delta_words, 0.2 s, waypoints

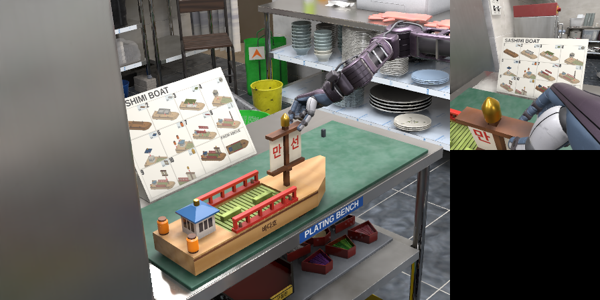R 136 622 1477, -50 74 -44, -66 0 75, 12, tips 13 21 105, 13 53 106, 6 38 54, -9 35 48, -18 34 44. Base. Camera 1673, -3 42 91, 100 7 0

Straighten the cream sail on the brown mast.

R left 1 down 1 tipaway 0 open 1t500498500i500502500m500500500r500499501l500500500 B500500500
